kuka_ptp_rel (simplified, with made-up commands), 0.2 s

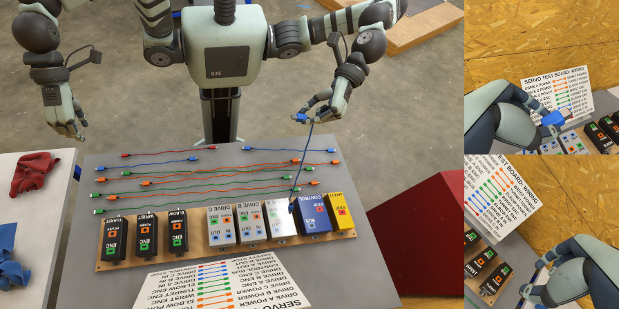R joints 170 -8 -56 107 -52 -33 -7, 422 -376 1302, 0 0 -100, 100 0 0, 16, tips 13 19 105, 13 59 106, 5 37 62, -8 34 56. L joints 158 62 56 117 40 -23 3, 455 139 1328, -1 -75 -66, -100 1 0, 6, tips 13 -26 104, 13 -52 105, 5 -38 52, -8 -36 47. Torso joints 817. Base. Camera 787 -96 1778, -48 10 -87, 13 99 4

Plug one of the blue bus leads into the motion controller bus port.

R: PTP_REL {A1 0.05, A2 -0.41, A3 0.21, A4 0.13, A5 0.03, A6 0.03, A7 0.27}
R: GRIP(15.9)
L: PTP_REL {A1 0.00, A2 0.36, A3 -0.17, A4 -0.16, A5 0.06, A6 -0.20, A7 -0.41}
L: GRIP(0.0)
SET_base({forward -9.6, left -8.8, turn_left 0.00})
